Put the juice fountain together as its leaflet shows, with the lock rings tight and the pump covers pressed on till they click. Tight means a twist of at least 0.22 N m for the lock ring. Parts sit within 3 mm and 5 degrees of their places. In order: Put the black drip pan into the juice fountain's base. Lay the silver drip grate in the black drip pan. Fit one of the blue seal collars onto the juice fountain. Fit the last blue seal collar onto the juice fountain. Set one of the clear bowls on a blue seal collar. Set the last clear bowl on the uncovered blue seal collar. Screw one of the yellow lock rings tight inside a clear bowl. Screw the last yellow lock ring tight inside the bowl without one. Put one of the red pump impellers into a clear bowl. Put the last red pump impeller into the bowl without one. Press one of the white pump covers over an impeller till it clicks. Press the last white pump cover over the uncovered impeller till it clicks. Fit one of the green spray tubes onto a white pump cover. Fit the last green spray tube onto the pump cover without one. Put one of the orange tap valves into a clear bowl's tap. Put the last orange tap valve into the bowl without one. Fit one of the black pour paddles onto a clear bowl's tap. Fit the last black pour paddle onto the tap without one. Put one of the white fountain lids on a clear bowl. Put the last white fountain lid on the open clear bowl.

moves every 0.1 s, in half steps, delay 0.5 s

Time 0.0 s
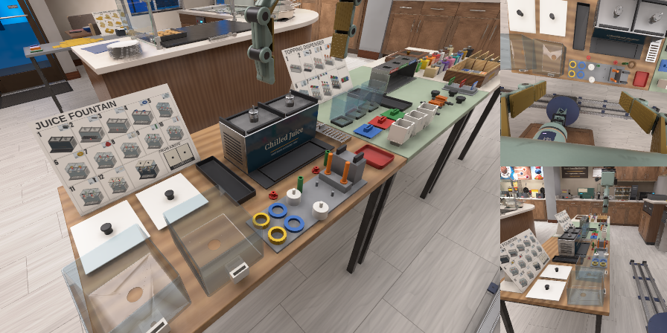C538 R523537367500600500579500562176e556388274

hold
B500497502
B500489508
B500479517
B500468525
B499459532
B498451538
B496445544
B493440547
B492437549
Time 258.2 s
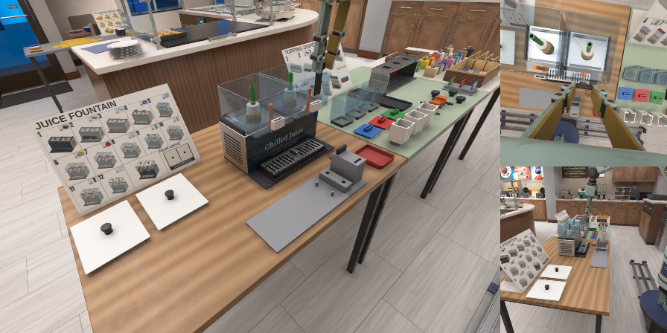C538 R551557444492599511579500562041e604430334

hold
R500504500
R500508500
R500510500
R501510499
R500510500
R500510500
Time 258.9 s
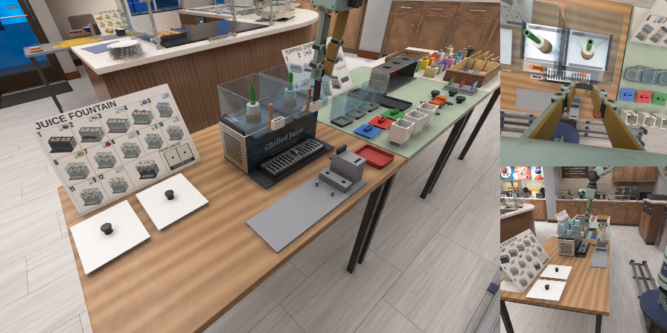C538 R551561444492599511579500562041e603431336

hold
hold
hold
R500508500
R500520500
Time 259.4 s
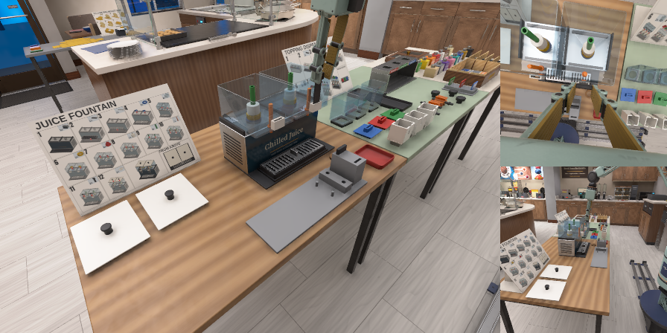C538 R551564444492599511579500562041e603432336

R500534500
R500542500
R500546500
R500546500
R500538500
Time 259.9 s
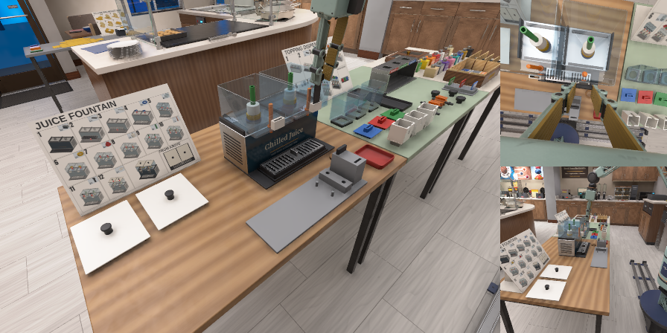C538 R551565444492599511579500562041e602432337

R500532500
R500522500
R500512500
hold
hold
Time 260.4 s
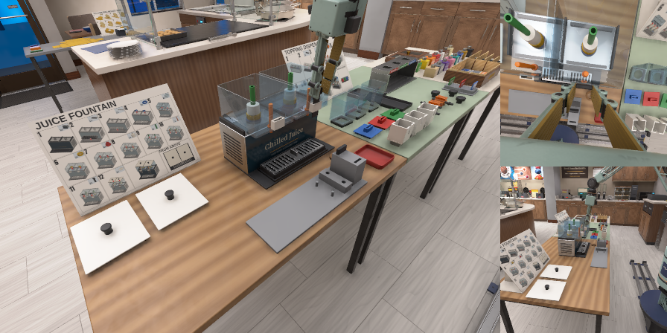C538 R551577444492599511579500562041e601435341

R500502500500500500511
hold
hold
hold
hold
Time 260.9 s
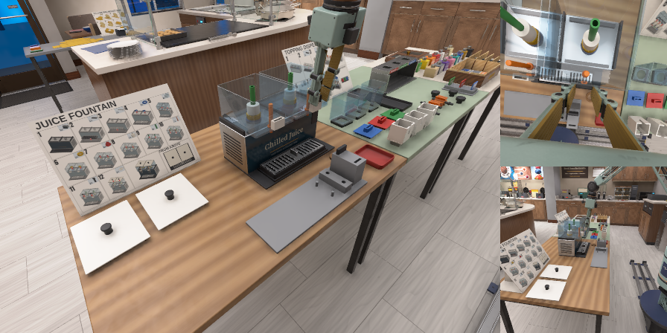C538 R551582444492599511579500562041e600436342

hold
R500492500
R501480499
R503464497
R504452496
R503444495
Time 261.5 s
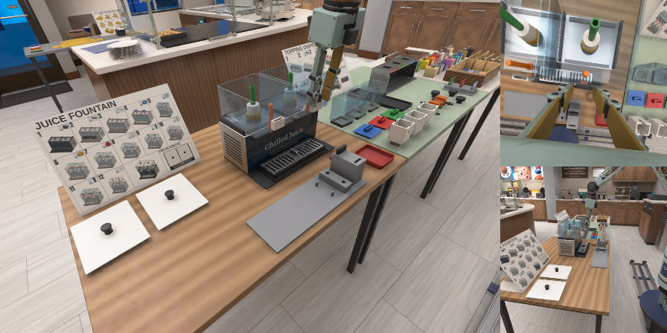C538 R551582444492599511579500562052e600436343

R503440495
R503446495
R506460492497500500503
R511494479497500500503
R519526464500500500503
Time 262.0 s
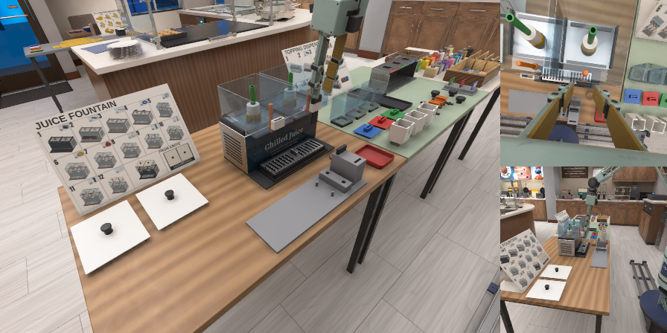C538 R552573443492599511579500562052e601434339

R524556452500500500500
R529570445
R530576444
R532576442
R532576442
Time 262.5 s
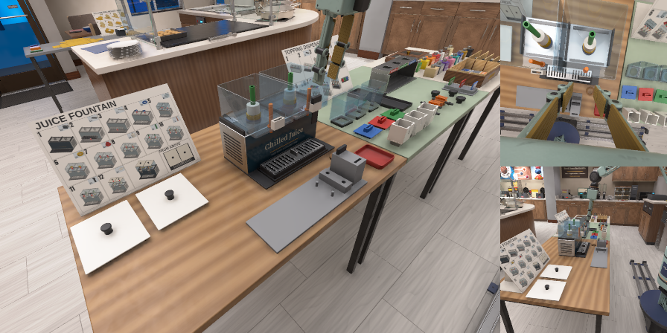C538 R554564439491599511579500562055e604430333

R529576445
R525570450
R521562460
R513546475
R506526489
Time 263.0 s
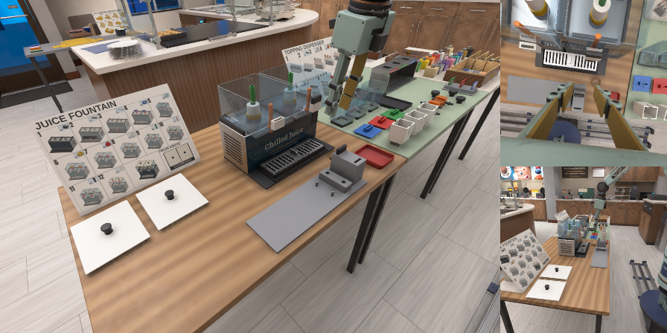C538 R562584424491599511579500562055e606427330

R502510496
R501502499
hold
hold
R500506500500498500500
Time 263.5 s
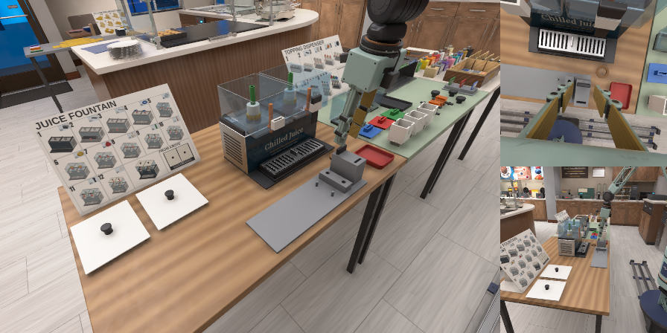C538 R567600414491599512579500562055e606428332

R500514500
R499524501
R499532501
R500536500
R500530500
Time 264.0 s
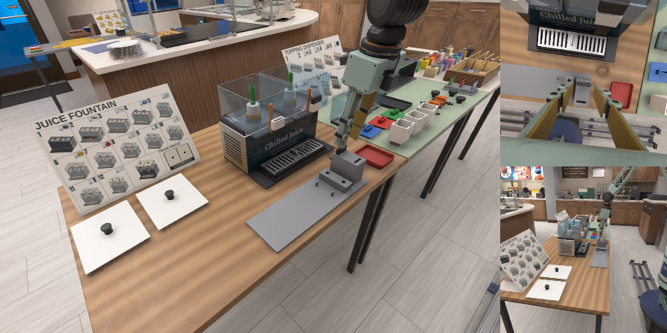C538 R567602413491599511579500562055e606429333

R500520500
R500512500
R500504500
hold
hold
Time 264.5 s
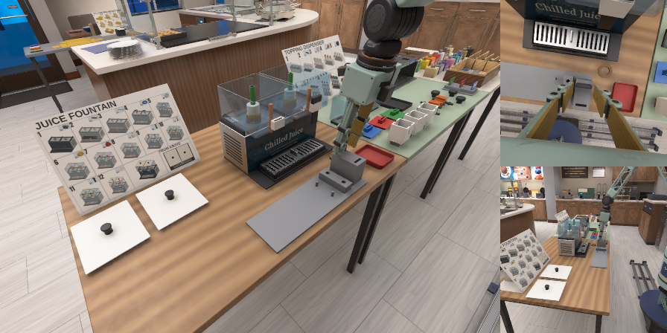C538 R567609414491599511578500562055e604432338

R500500500500500500475
hold
hold
hold
hold
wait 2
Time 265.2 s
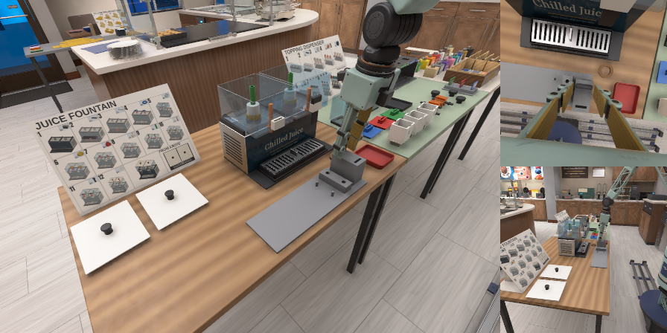C538 R567612414491599511578500562055e603434339

hold
R500486500
R500468500
R500444500
R500428500
R499414499
R496410501
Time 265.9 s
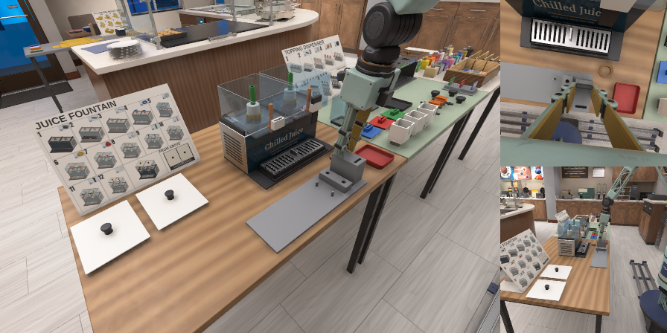C538 R567612414491599511578500562041e603434339

R483412502
R467416502
R447422504
R433426506
R423430507
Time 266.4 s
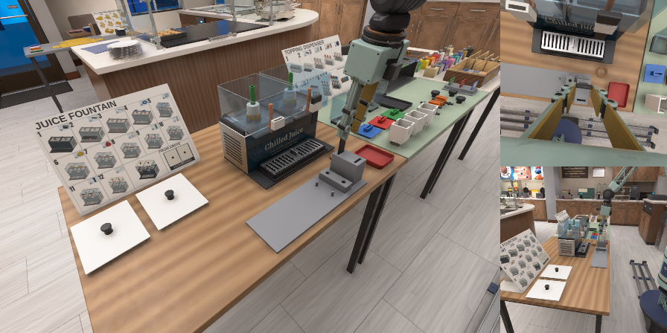C538 R567593414491599511578500562041e607426329

R419428508
R420428507
R420428507
R420428507
R420432507
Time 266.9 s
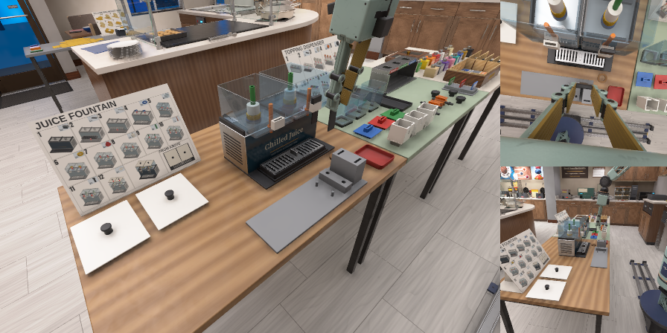C538 R557572414492599511578499562041e607421318

R422440505
R427456506
R443494505
R461532505
R481560503
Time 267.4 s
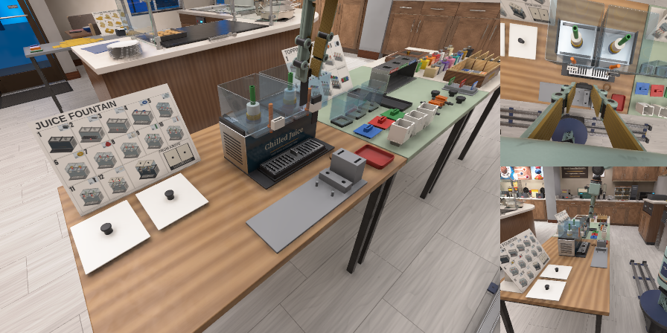C538 R533550416492599511578499562041e601422316

R496568501
R500562500
R500550500
R501534499
R501520499
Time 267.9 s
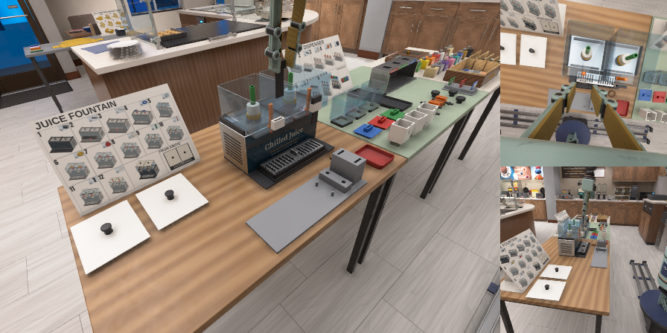C538 R518547417492599510578499562041e592426318

R500508500
hold
hold
hold
R501502501
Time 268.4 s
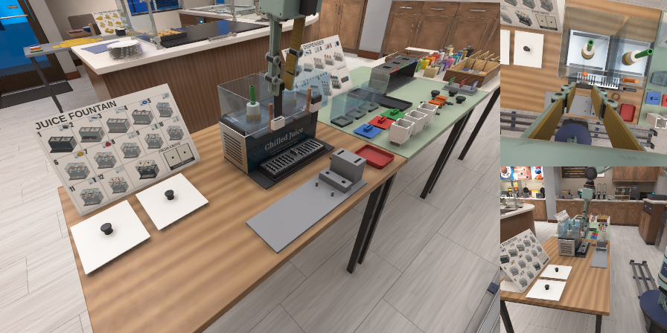C538 R518561417491599511578500562041e590428322

R501506501
R500510500
R500510500
R500510500
R500510500
R500508500
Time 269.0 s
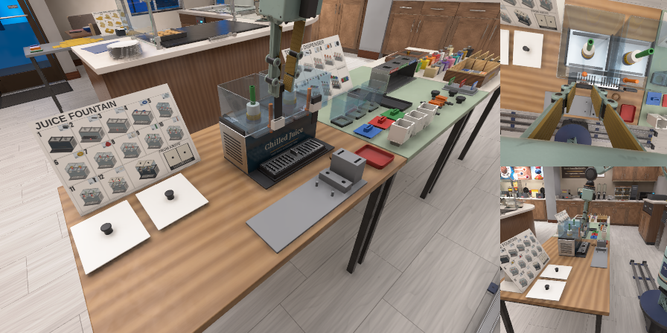C538 R518562417491599511578500562041e589428322

hold
hold
hold
R500508500
R500520500
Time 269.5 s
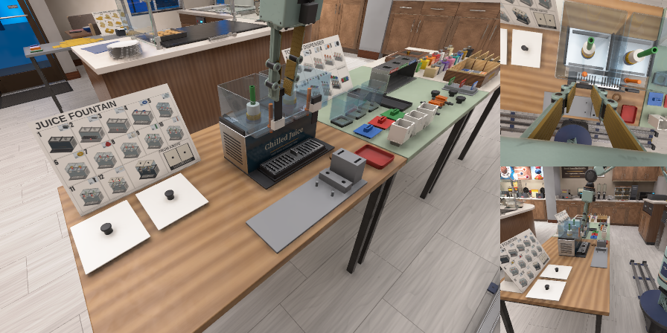C538 R518564418491599511578500562041e589429323

R500534500
R500542500
R500546500
R500546500
R500538500
R500532500
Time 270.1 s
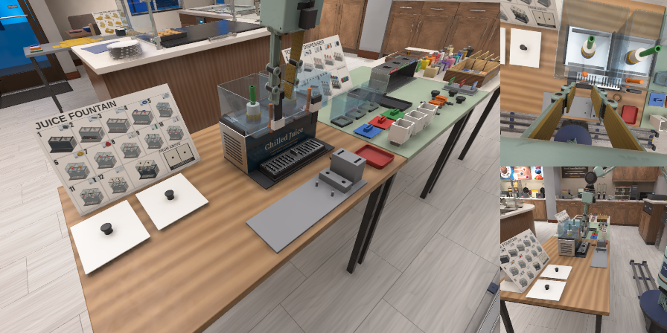C538 R518568417491599511578500562041e588430324

R500520500
R500512500
hold
R500502500
hold
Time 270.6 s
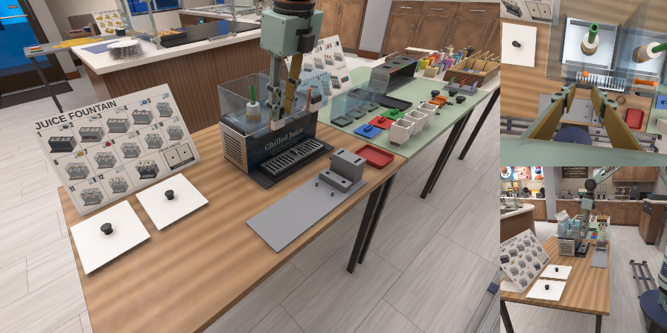C538 R518579418491599511578500562041e585433328

hold
R500502500500500500511
hold
hold
hold
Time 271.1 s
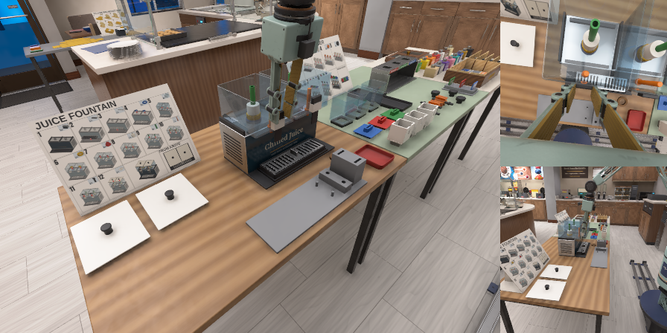C538 R518582418491599511578500562041e585434329

hold
hold
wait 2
R501490499
R501478499
R503460497
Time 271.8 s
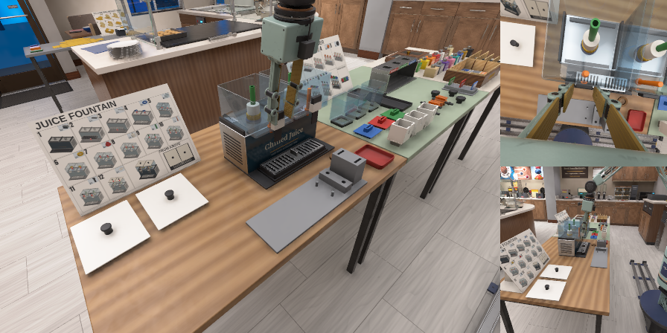C538 R518582417491599511578500562052e584434329

R503450495
R505440493
R500436497
R489440497499500499500
R475450493497500497490
R448466487
R423482480497500497500
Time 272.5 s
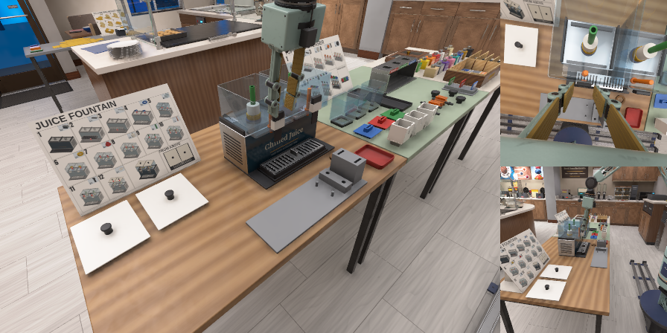C538 R518574417491599511578500562052e587431326

R404492473495500497500
R397500471495500497500
R398512473496500498500
R402524475497500500500
R409544479497500500500
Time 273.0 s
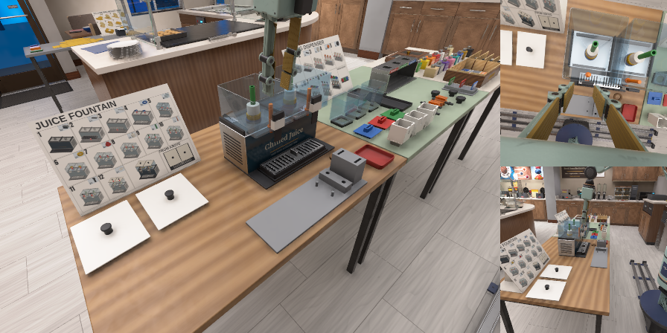C538 R513559415492599511578500562048e587428321

R416562478497500500500
R423574480
R426576480497500503500
R426580480497498503500
R426582480499498501500
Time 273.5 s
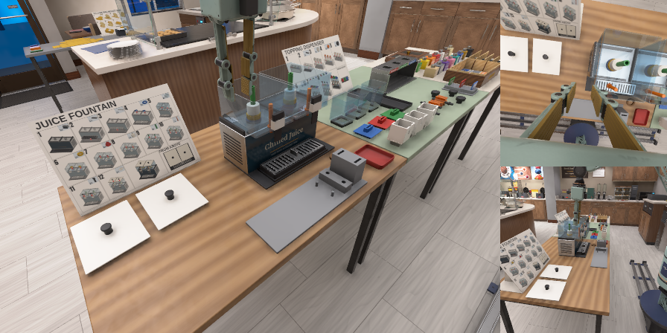C538 R487560408496600507579499562042e570437323

R428578479499500501500
R426580480499500501500
R427582482499500501500
R426580480499500501500
R427580482499500501500
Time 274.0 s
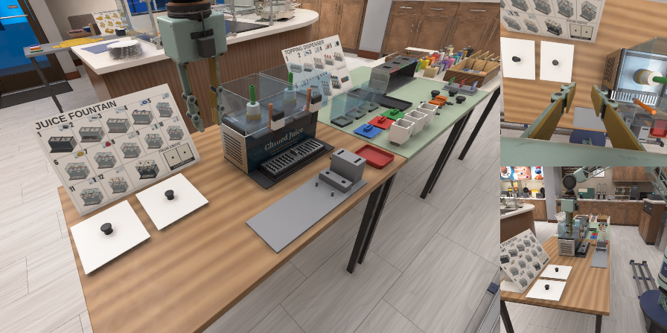C538 R465579402498600504579499562042e552452328

R429580480
R437576484500500503500
R447570486500500503500
R465552491
R483532496500500503500
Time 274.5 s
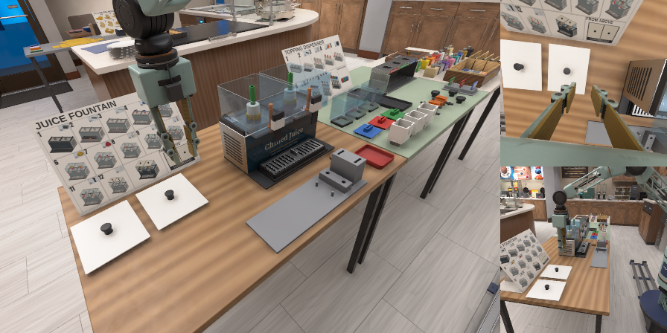C538 R445600397500600501579499562042e534471332

R497514500
hold
R500498500
hold
hold
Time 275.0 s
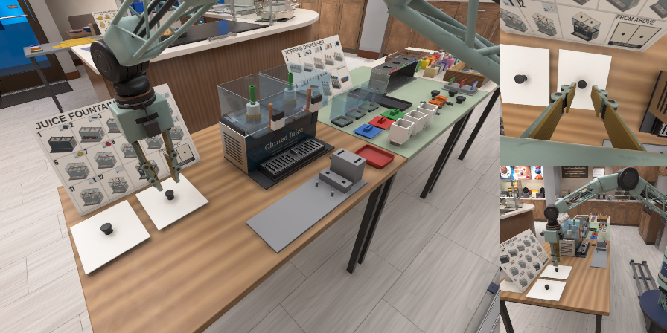C538 R430619393502600500579499562042e520489333

R500506500
R500514500
R500526500
R500534500
R497536500
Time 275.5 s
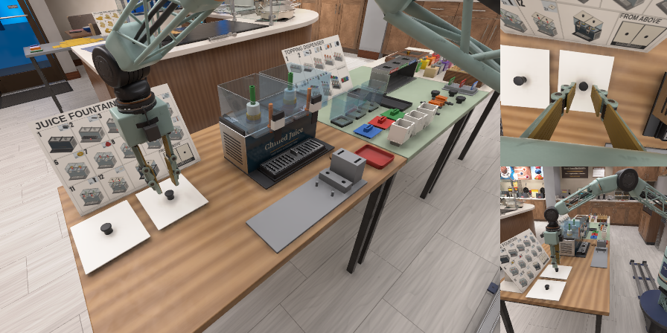C538 R429620393501600500579500562042e520490333

R497532500500500503500
R500524500
R503512500
R500504500
hold
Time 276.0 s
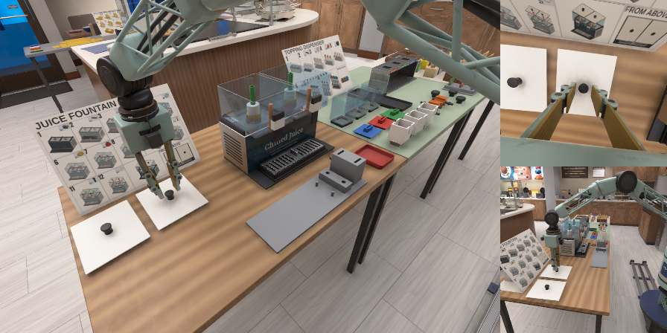C538 R429626393501600500579500562042e519492334

hold
R500500500500500500474
hold
hold
hold
hold
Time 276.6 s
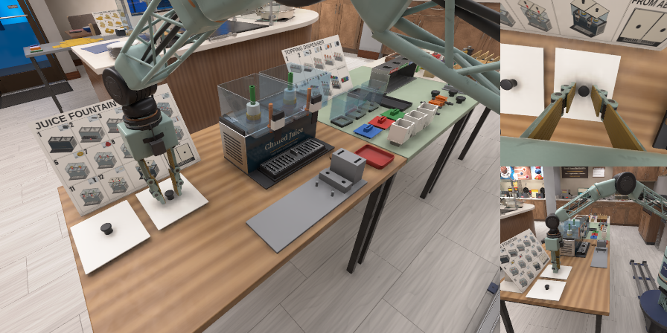C538 R429631393499600500579501562042e518494335

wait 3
R500492500
R500480500
R500464500
R501450501
R508438506
R519428512
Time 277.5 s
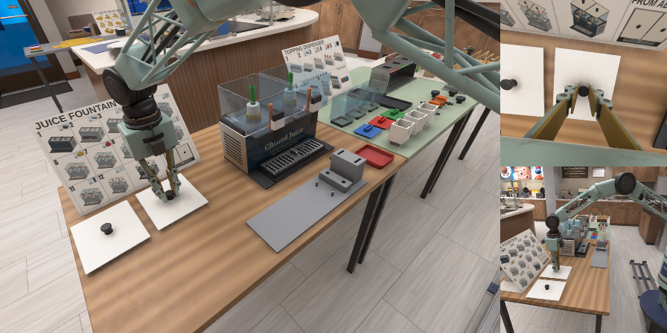C538 R429631393499600500579501562026e518494335

R531420523
R541414531
R545408532
R548408532
R548410532
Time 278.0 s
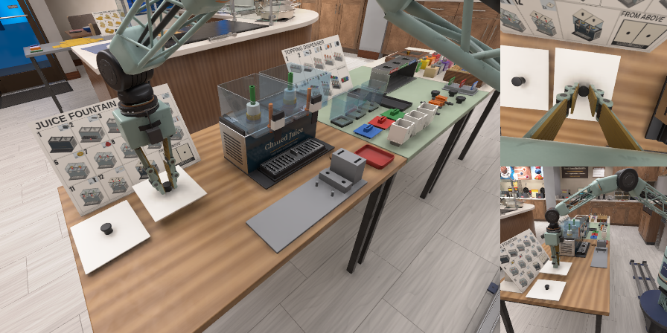C538 R430620393499600500579501562026e521488333

R548410532
R548408535
R548408535
R546410534
R548412532
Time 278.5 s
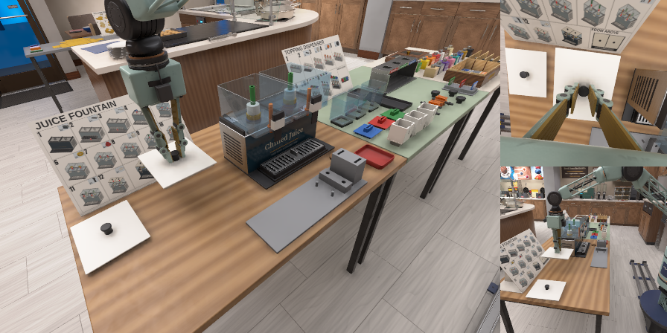C538 R441597401498600500579501562026e532474334

R550416535
R556426541
R564450548
R575470554
R582488558
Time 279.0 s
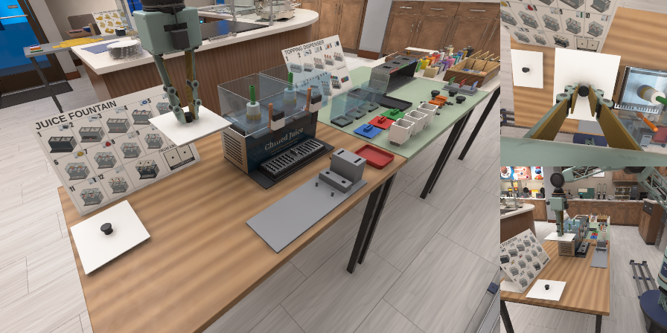C538 R454571410498600500579501562026e544464336

R587494562
R588498563
R588500563500502497500
R587498562
R587498562
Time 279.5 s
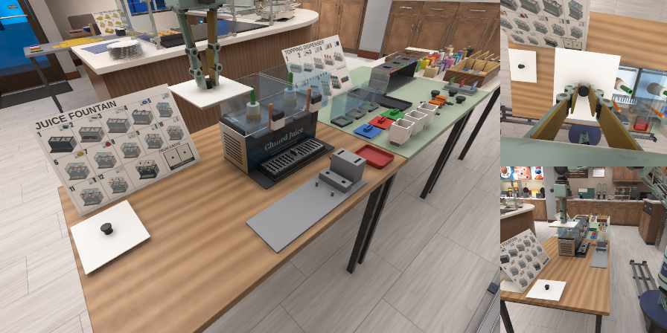C538 R470555422499600500579501562026e555457340

R587496562
R587498562
R588498563
R586498563
R583500560
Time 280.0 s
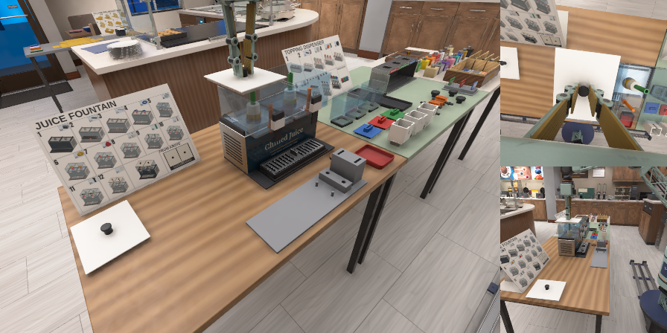C538 R492554438499600499579502561026e568455348

R579504555503502497500
R560512543
R538518528
R518520514
R505516503
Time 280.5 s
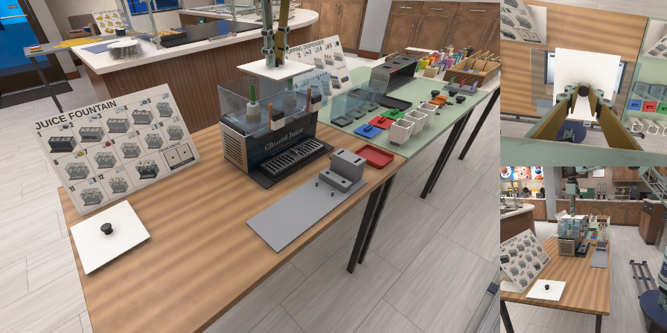C538 R519553457499600499579502561026e580456357

hold
hold
hold
hold
R500500500
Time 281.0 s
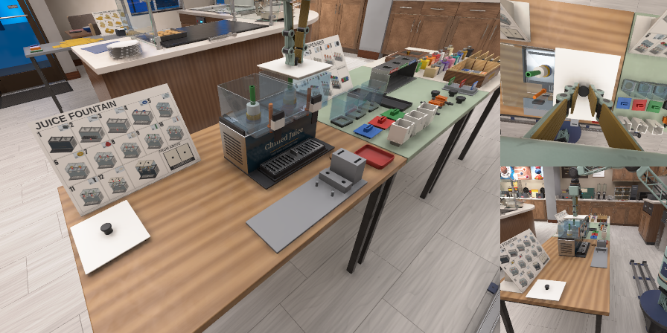C538 R533557467499600499580501561026e586458363

R500504500
R500508500500502500500
R499510501
R499510501
R500510500
R500510500
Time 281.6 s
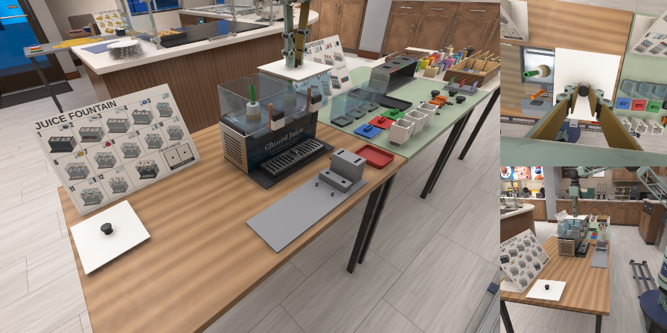C538 R533558467500600500580500561026e586458362

R500510500
R500510500
R500498500
hold
hold
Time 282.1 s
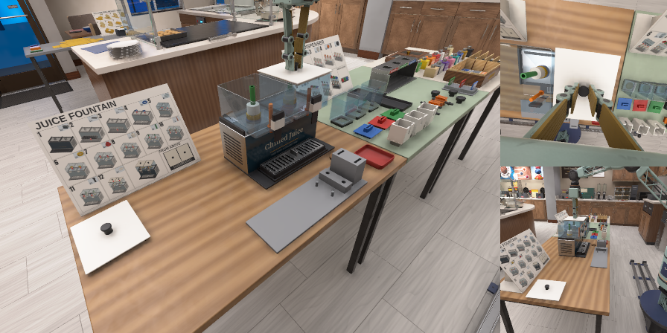C538 R533561467500600500580500560026e585458363

hold
hold
hold
R501500499500500500516
hold
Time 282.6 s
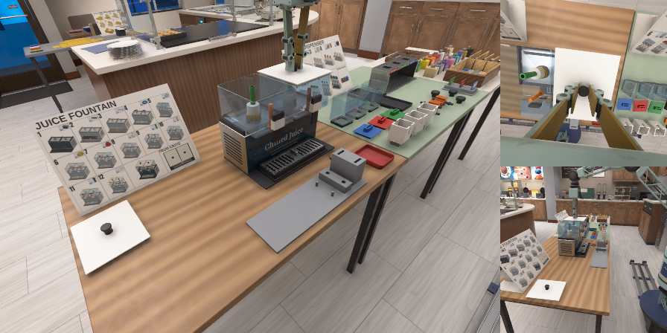C538 R533562467500600500580500560026e585458363

R500500500
hold
hold
hold
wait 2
R500490500
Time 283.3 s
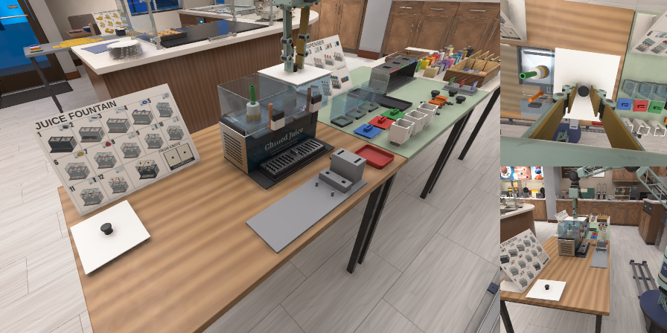C538 R533562467500600500580500560042e586458363

R500480500
R496466496
R488458492
R472462477
R452474465
R432490451
R421502442
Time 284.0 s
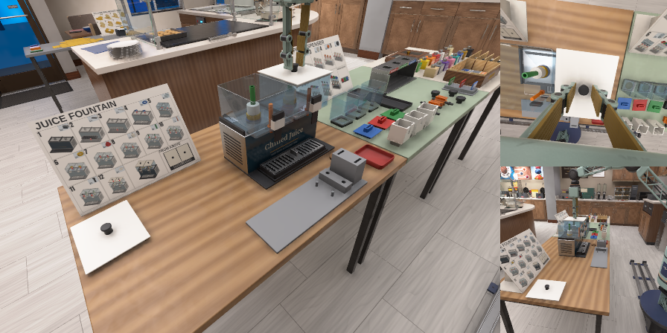C538 R533559467500600500580500560042e586458362

R417510437
R417510437
R418510439
R417512437
R417512437
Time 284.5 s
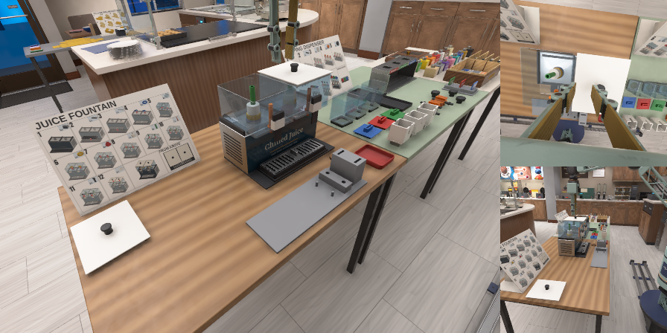C538 R523552459500600500580500560042e581455357

R418512439
R418510439
R418514439
R418520439
R421528442
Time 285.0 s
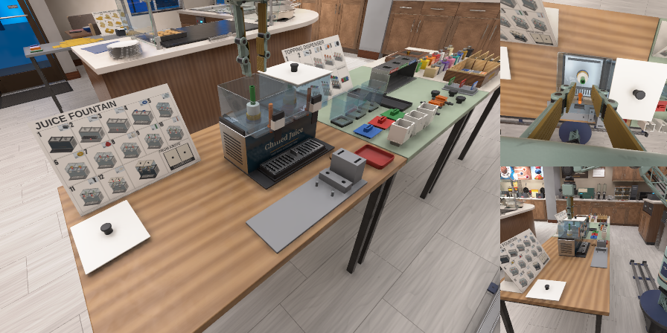C538 R498555440501600501580499560042e570454348

R424540445
R427548445
R429550445
R428552446
R428552446
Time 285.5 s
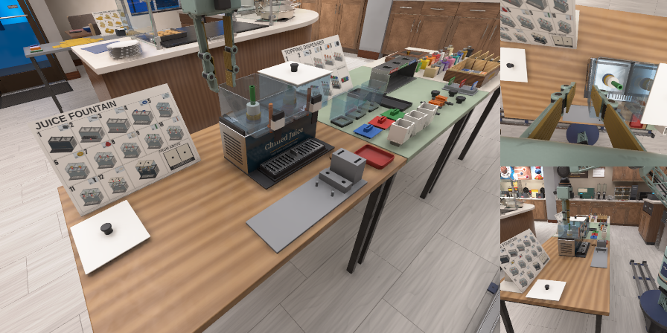C538 R475559423501600501580499560042e558456340

R428552446
R428552446
R428554446
R428554446
R428552446
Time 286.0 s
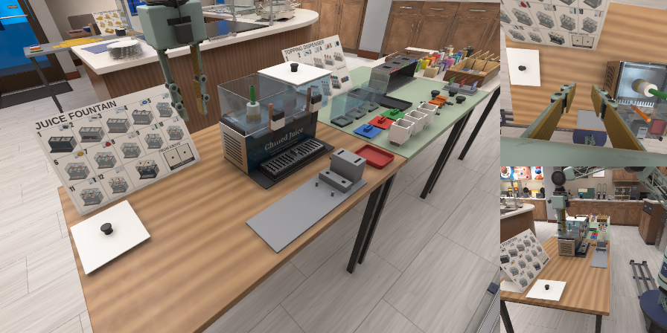C538 R455573408501600500580499560042e544462335

R428552446
R427552445
R427554445
R428554446
R428552446
